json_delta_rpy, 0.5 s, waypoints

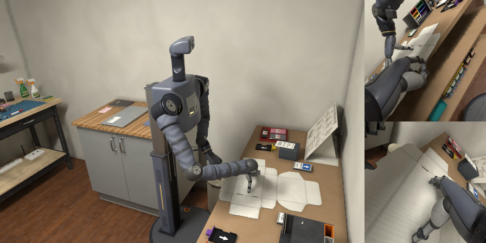R 453 -8 803, 2 1 -100, -12 99 1, 96, tips 12 -27 114, 21 121 115, 3 125 113, -13 122 111, -28 118 92. L 239 -1 810, 16 -9 -98, -86 48 -18, 0, tips 33 -78 95, 29 -110 121, 5 -40 64, -9 -38 59, -22 -37 55. Base. Camera 730 -1288 1789, -43 81 -41, 89 44 -7

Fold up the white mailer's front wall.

{"right": {"position": {"x": -4.6, "y": -3.2, "z": -17.5}, "rotation": {"roll": -0.7, "pitch": 1.1, "yaw": -0.2}, "thumb": {"thumb_x": 3.2, "thumb_y": 4.0, "thumb_z": 2.8}, "index": {"index_x": 0.0, "index_y": -3.1, "index_z": 1.3}, "middle": {"middle_x": 1.2, "middle_y": -5.3, "middle_z": 3.5}, "ring": {"ring_x": 0.1, "ring_y": -0.1, "ring_z": 0.1}, "little": {"little_x": -0.1, "little_y": 1.2, "little_z": -0.7}}, "left": {"position": {"x": 16.5, "y": 3.1, "z": -27.4}, "rotation": {"roll": -1.9, "pitch": -2.9, "yaw": 0.1}, "thumb": {"thumb_x": -0.5, "thumb_y": -1.7, "thumb_z": 0.7}, "index": {"index_x": 0.2, "index_y": -0.7, "index_z": 0.0}, "middle": {"middle_x": 0.0, "middle_y": 0.4, "middle_z": 0.0}, "ring": {"ring_x": 0.0, "ring_y": 0.0, "ring_z": -0.1}, "little": {"little_x": 0.3, "little_y": -0.1, "little_z": 0.6}}, "base": {"forward": -0.1, "left": 0.0, "turn_left": 0.0}}
